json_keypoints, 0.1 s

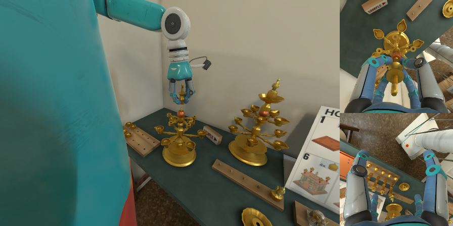R 276 -150 251, 0 0 -100, -8 100 0, 126, tips 0 -73 123, 72 0 123, 0 72 123, -72 0 123. L 348 389 272, 10 -5 -99, 31 -95 8, 22, tips 0 17 123, 20 0 123, 0 -18 123, -17 0 122. Base. Head 60 28. Camera 121 79 422, 44 76 -47, 87 -50 0
{"right": {"points": [275.4, -149.9, 371.3, 282.0, -222.9, 251.5, 269.6, -77.3, 251.2], "thumb": [0.0, -72.6, 123.2], "index": [72.4, 0.0, 123.3], "middle": [0.0, 72.4, 123.3], "ring": [-72.4, 0.0, 123.3]}, "left": {"points": [335.9, 394.7, 391.4, 354.6, 368.9, 273.9, 341.7, 408.6, 270.6], "thumb": [0.0, 17.2, 122.7], "index": [19.5, 0.0, 122.8], "middle": [0.0, -18.1, 122.6], "ring": [-16.5, 0.0, 122.4]}, "base": [0.0, 0.0, 0.000], "head": [1.048, 0.492]}

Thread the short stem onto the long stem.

{"right": {"points": [275.4, -150.0, 371.2, 282.2, -223.0, 251.4, 269.8, -77.4, 251.1]}, "left": {"points": [334.9, 393.6, 388.2, 351.8, 375.6, 269.9, 343.3, 401.4, 268.0], "thumb": [0.0, 5.1, 116.7], "index": [-1.5, 0.0, 111.8], "middle": [3.0, 0.9, 112.6], "ring": [0.2, 0.0, 113.5]}, "base": [-0.1, 0.0, 0.000]}
